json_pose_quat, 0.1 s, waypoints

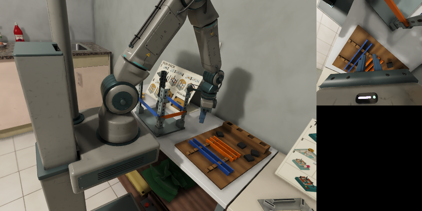R 472 -43 166, 2 1 -100, 69 72 2, 20. Base. Camera -148 -513 604, 52 71 -47, 83 -54 11
{"arm": {"position": [0.472, -0.043, 0.166], "rotation": [0.005, 0.373, 0.928, 0.010], "gripper": 0.020}, "base": [0.000, 0.000, 0.000]}

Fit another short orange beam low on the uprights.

{"arm": {"position": [0.491, -0.072, 0.155], "rotation": [0.005, 0.448, 0.894, 0.008]}}
